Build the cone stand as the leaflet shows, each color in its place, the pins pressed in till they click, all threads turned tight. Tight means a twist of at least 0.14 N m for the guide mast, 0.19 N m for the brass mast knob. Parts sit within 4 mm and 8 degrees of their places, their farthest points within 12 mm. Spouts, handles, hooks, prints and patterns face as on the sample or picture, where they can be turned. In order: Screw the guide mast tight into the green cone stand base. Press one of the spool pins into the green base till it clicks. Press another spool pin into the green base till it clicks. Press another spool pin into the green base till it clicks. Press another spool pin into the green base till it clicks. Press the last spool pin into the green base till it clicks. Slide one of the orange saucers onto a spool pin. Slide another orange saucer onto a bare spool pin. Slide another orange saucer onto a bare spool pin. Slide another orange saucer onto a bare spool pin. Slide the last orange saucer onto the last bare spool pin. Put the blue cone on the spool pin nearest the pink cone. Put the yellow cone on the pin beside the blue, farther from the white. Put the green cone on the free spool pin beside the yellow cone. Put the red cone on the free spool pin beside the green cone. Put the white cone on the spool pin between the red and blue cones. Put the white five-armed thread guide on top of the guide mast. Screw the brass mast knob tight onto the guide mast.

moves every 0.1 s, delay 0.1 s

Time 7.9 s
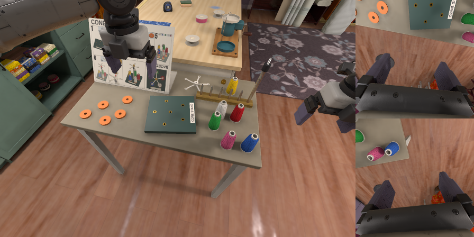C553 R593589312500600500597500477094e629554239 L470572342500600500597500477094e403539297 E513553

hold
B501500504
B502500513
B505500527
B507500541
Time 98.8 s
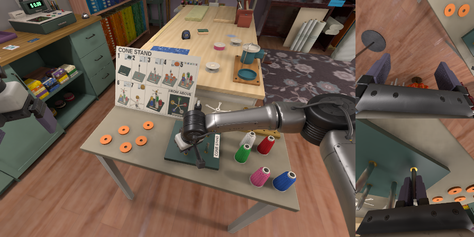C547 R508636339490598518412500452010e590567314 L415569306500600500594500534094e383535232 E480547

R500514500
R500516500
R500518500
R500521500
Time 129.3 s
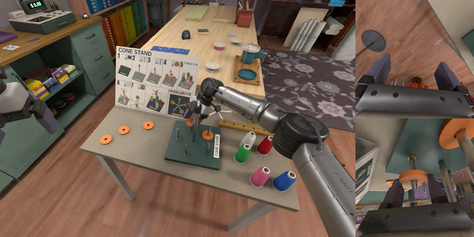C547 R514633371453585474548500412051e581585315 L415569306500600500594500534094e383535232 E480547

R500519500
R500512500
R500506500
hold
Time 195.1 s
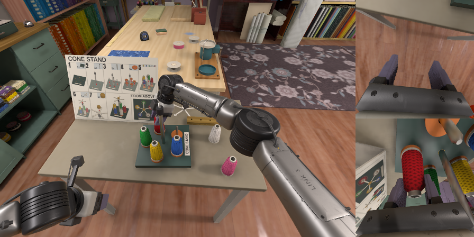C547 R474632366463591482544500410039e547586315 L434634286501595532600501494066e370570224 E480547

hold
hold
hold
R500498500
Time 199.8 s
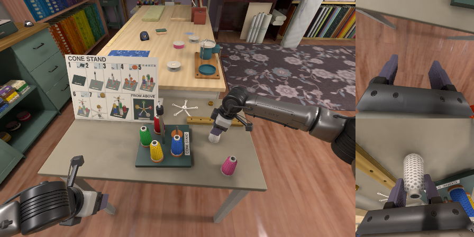C547 R539638360480598507468500405039e610581305 L434634286501595532600501494066e370569224 E480547

R467472502
R458474502
R454477502
R453478501
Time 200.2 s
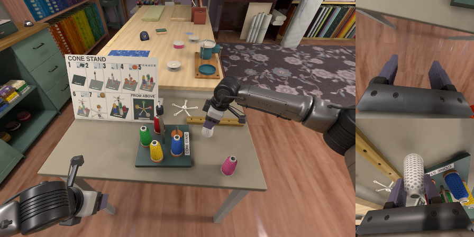C547 R528623357480598506469500405039e603572307 L435630283501595532600501495066e372565220 E480547

R454478501
R455479502
R458481502
R464486501
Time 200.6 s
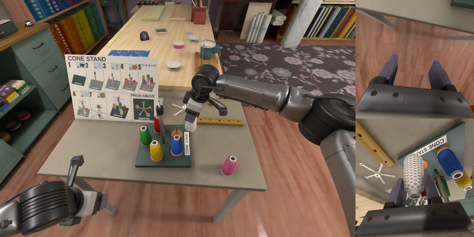C547 R508614358480598506469500405039e587569312 L435630283501595532600501495066e372565220 E480547

R474491501
R484497501
R491500501
R496501500
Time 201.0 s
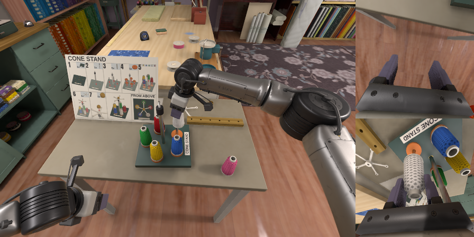C547 R497610358480598506469500405039e577567314 L435630283501595532600501495066e372565220 E480547

hold
hold
hold
R501505500
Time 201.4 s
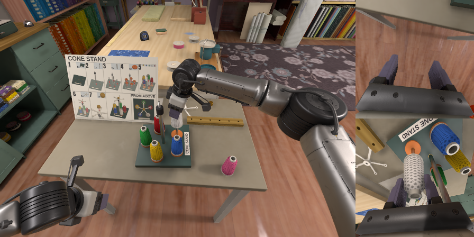C547 R496611358480598507469500405039e576567314 L435630283501595532600501495066e372565220 E480547

R501510500
R501514500
R500516500
R500520500
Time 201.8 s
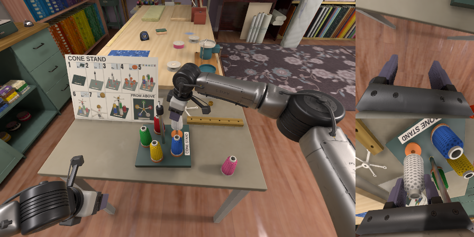C547 R496615358480598506469500405039e576569314 L435630283501595532600501495066e372565220 E480547

R500524500
R500525500e499510500
R500523500e498506501
R500517500e499505500
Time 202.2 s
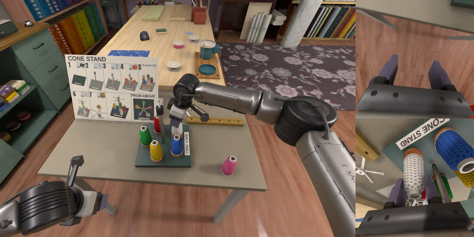C547 R496628361480598507468500405039e575577316 L434634286501595532600501494066e370569224 E480547

R500511500
R500505500
hold
hold
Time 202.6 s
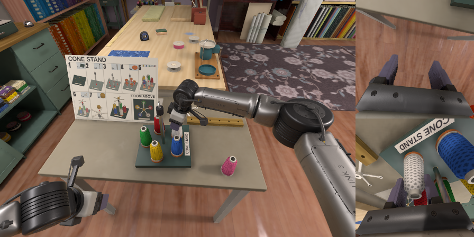C547 R495633361480598507468500405039e575579316 L434634286501595532600501494066e370570224 E480547

R500501500500499500518 L505497500
R500499500 L512492499
R500493500 L520484499
R501483500 L522477499
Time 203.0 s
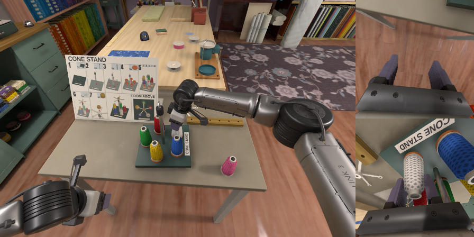C547 R496633361480598507469500405042e575579316 L437632286501595532600501494066e371569226 E480547

R506471503499497498500 L513471499
R512462505499493496500 L499469500
R519457507499489495500 L486476501
R525456506499488494500 L480487502
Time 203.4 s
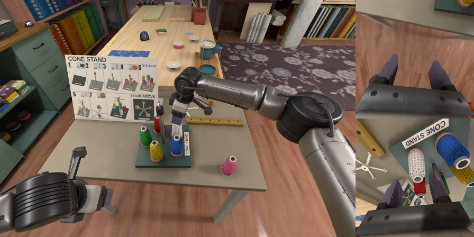C547 R499620362483598505475500403057e575574316 L440620286501595533600501494066e373563228 E480547

R528455503498487493500 L482497501
R525454497499487493500 L488501501
R520454490499488494500 L494502501
R514457482500488494500 L498502500
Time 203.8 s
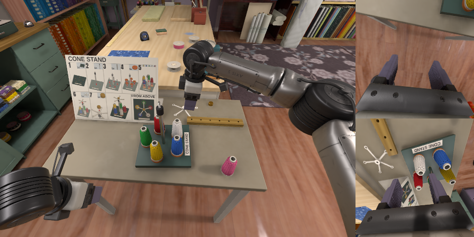C547 R509601363492600501493500400057e579565315 L434619287501595532600501494066e370563222 E480547

R506465477500489494500
R500476477500491495500
R497488481499494497500
R496497487500497498500
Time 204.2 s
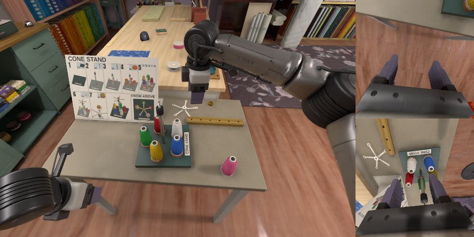C547 R512588354499600500508500400057e581557313 L434619286501595532600501494066e370563222 E480547

R497501493500499499500
hold
hold
hold
B500500503
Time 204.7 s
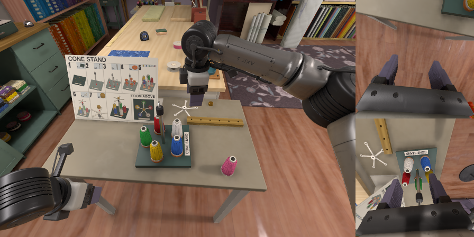C547 R511588351500600500509500400057e582556313 L434619286501595532600501494066e370563222 E480547

B500500512
B500500525
B501500539
B501499552
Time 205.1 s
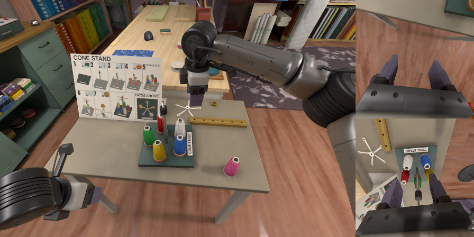C546 R510584353500600500509500400057e581552315 L433615289501595532600501493066e369559224 E480547

B501499562
L501500500 B501499570
B501499575
B501499579
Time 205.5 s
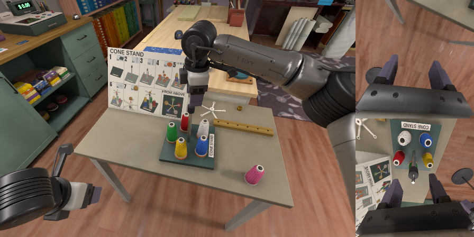C547 R509583350500600500512500401057e580551313 L433614283501595532600501496066e371558217 E480547

B501500580
B501500578
B501499572
B500499565
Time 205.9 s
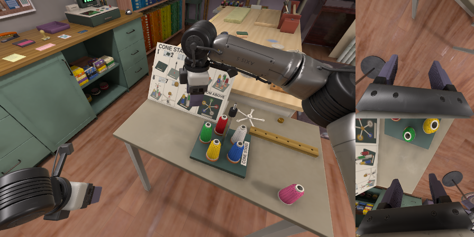C547 R509585351500600500511500401057e581553313 L433615284501595533600501496066e371560218 E480547

B500500557
B500501546
R500500500 B500500533
B500500519
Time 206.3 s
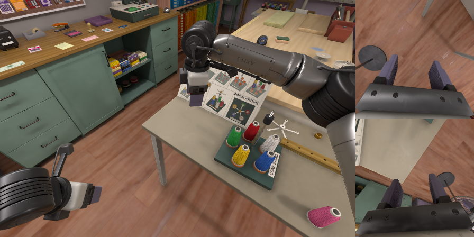C547 R508582350500600500510500401057e579551312 L432613284501595532600501495066e369557219 E480547

hold
hold
hold
hold
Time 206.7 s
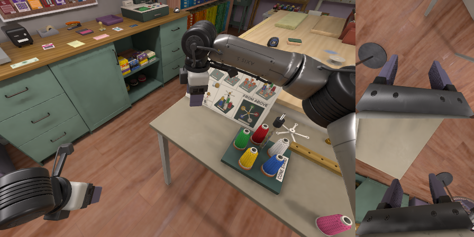C546 R515585353500600500508500400057e585553313 L437616289502595532600501492066e372560225 E480547

hold
hold
hold
R500503500e500504500 L500503500e500504500
R500511500e500511500 L500511500e500511500
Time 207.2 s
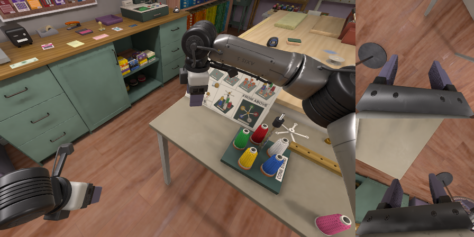C546 R515585353500600500508500400057e585553313 L437616289502595532600501492066e372560225 E480547

R500520500e500519500 L500520500e500519500
R500526500e500524500 L500526500e500524500
R500528500e501526500 L500528500e500527501
R500526500e501524500 L500526500e500525500
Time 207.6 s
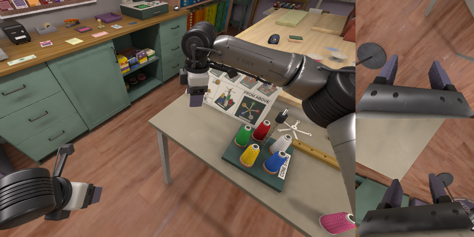C548 R513592346500600500507500400057e583559306 L435623282502595532600501492066e370566219 E480547

R500524500e500523500 L500524500e500523500
R500522500e500523500 L500522500e500522500
R500518500e500521500 L500517500e500520499
R500510500e499513500 L500509500e500513499
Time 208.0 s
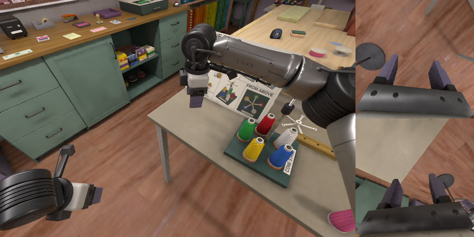C547 R513588350500600500508500400057e584555310 L435619286502595532600501492066e370562222 E480547

R500502500
L500500500
hold
hold
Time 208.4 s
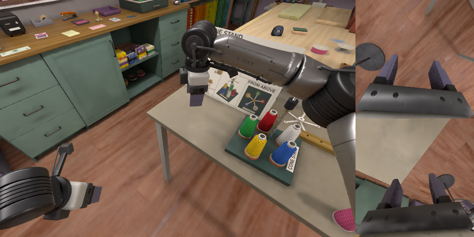C547 R515585351500600500508500400057e586553312 L437616287502595533600501493066e373560223 E480547

hold
E490500
E470500
E452500
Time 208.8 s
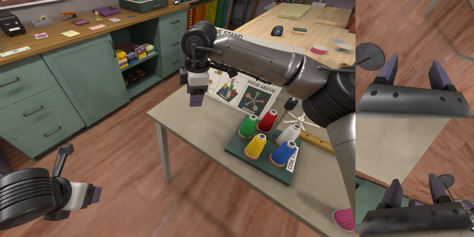C547 R515585351500600500509500400057e586553312 L437616287502595532600501493066e373560223 E480547

E451500
hold
hold
hold
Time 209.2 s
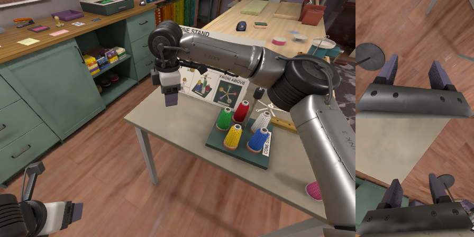C547 R494583351500600500527500404057e570551326 L429614274496595532599501511066e377558199 E469547

hold
hold
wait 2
R508500503500500500483
R518500508
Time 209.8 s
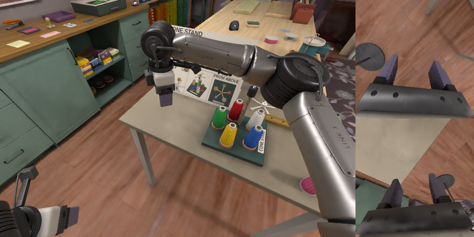C548 R487585350500600500530500405057e564553327 L425616271495595532599501514066e375560194 E468547

R532502514
R542505518
R550507520
R553508520
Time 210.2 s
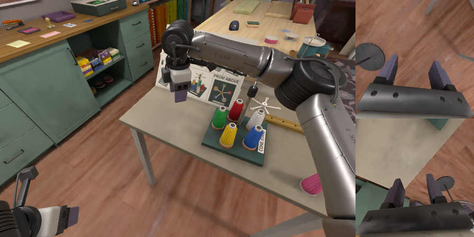C548 R501587356500600500530500405043e574555327 L425616271495595532599501514066e375560194 E468547

R554508520
R554508520
R554507519
R554508519e534505489
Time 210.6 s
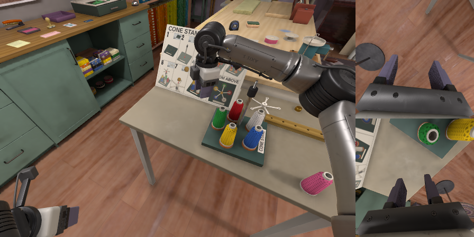C548 R524590365500600500530500405040e591559324 L425616271495595532599501514066e375560194 E468547

R554508518
R554509518
R554511517
R553513518
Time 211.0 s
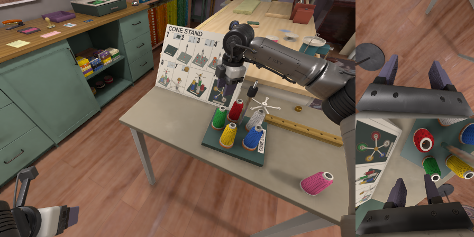C548 R546593372500600500530500405040e605562319 L425616271495595532599501514066e375560194 E468547

R552515518
R551518519
R550521518
R549524518
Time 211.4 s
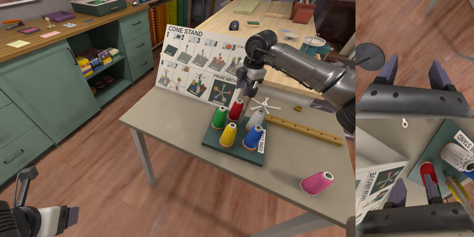C548 R568600380500600500530500405040e614566315 L425616271495595532599501514066e375560194 E468547

R547528518
R545530519
R545531518
R544530517e500505500
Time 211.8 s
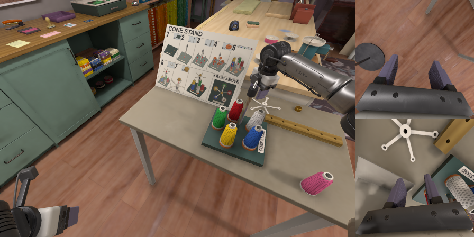C548 R587612388500600500530500405040e618570313 L425616271495595532599501514066e375560194 E468547

R539527514
R531522512
R521516508
R513510505
